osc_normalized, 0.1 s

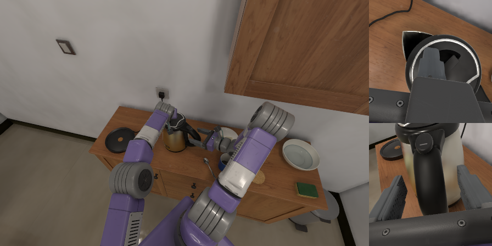R 331 -434 198, 93 21 -29, 22 -98 -1, 73. L 501 -396 255, 44 -41 -80, -69 -73 0, 0. Camera 24 -52 930, 44 -43 -79, -70 -72 0

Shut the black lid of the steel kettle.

[0.062, 0.012, -0.008, 0.000, -0.024, -0.014, -0.55, 0.001, 0.000, -0.024, 0.000, 0.000, 0.000, 0.99]
